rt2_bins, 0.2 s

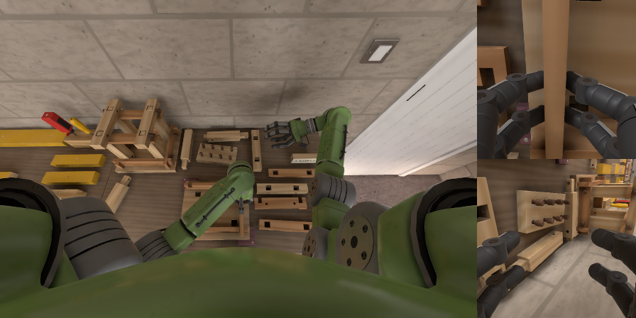R 513 -139 199, 0 87 -50, 0 50 87, 63, tips 19 -40 146, 18 39 146, -18 39 146, -18 -40 146. L 286 -11 72, -2 -1 -100, 0 100 -1, 9, tips 19 11 146, 18 -14 145, -18 -14 145, -18 12 144. Base. Head 0 63. Camera 95 -1 824, 45 0 -89, 0 -100 0

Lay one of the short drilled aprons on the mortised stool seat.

0 128 128 128 128 128 128 127 128 128 128 128 128 128 128 128 128 128 128 128 127 128 124 128 128 128 255 128 128 128 128 128 128 128 128 128 128 128 128 128 128 128 128 128
